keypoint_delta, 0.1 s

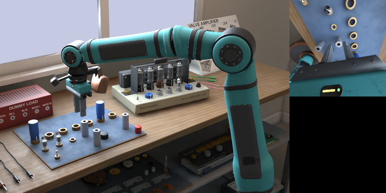R -237 641 1342, 0 100 0, -60 0 80, 33. Camera 762, 0 40 92, 100 -1 0

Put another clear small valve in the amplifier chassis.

R451508455499499500497499499
